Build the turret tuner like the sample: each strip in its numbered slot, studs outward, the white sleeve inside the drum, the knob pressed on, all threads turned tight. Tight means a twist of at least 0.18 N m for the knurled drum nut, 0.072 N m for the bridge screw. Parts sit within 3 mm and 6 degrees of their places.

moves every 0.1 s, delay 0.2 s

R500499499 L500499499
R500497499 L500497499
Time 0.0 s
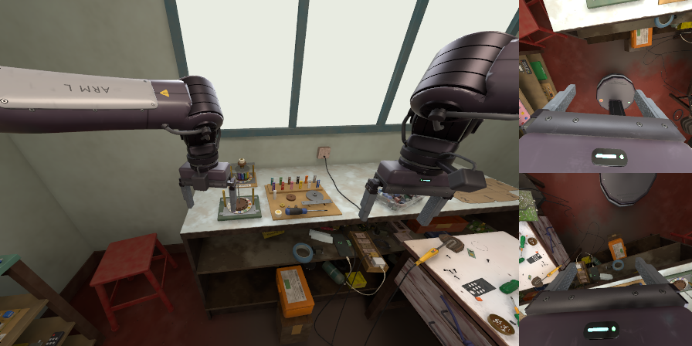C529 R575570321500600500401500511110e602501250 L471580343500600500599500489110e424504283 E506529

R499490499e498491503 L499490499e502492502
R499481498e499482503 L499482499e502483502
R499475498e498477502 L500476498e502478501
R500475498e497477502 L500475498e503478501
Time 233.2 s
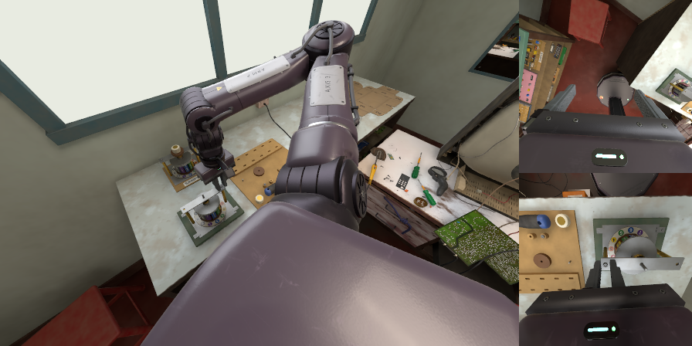C550 R471625337500600500428500430016e539531355 L386573241500600500544500590110e426497176 E437550

R501501500500443500500
R501501500500442500500
R500501500500442500500e497496500
R500501499500443500500
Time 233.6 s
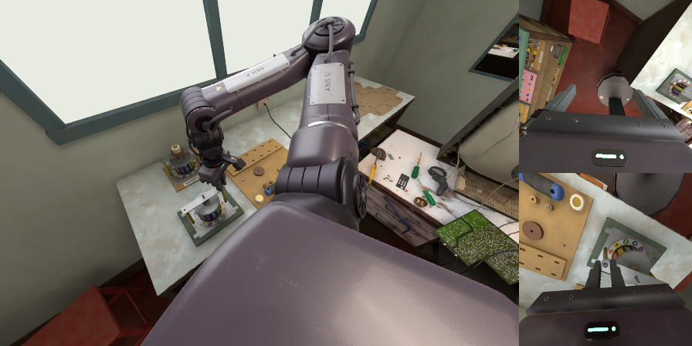C550 R471625338500600500477500403016e538529355 L386573241500600500544500590110e426497176 E437550

R500501499500443500500
R500501499500443501500
R501501499500443501500
R501501499500442500500
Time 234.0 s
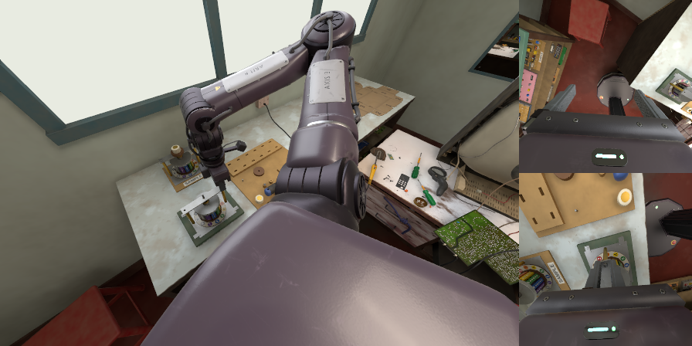C550 R471625338500600500559500419016e537527354 L386573241500600500544500590110e426497176 E437550

R501501499500442500500
R500501499500443501500e496495498
R501501499500443501500
R501501499500443500500
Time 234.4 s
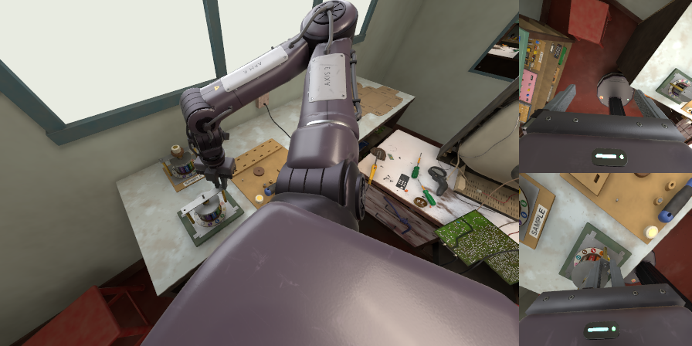C550 R471625338500600500600500493016e537524353 L386573241500600500544500590110e426497176 E437550

R501501500501443500500
R500501500500443501500
R501501499500442500500
R501501499500442500500e494493497
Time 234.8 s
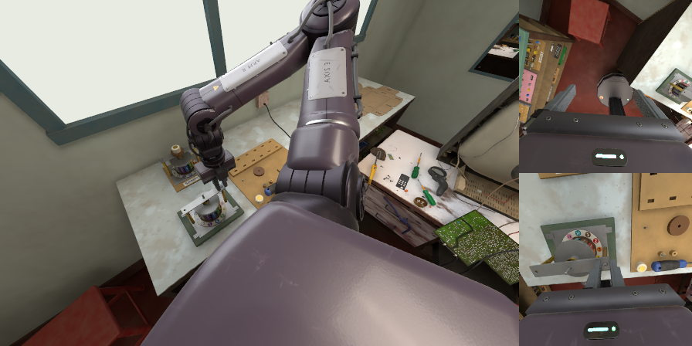C550 R471625338500600500571500571016e536520352 L386573241500600500544500590110e426497176 E437550

R500501499500443500500
R501501499500443500500
R500501499500443501500
R501501499500443500500
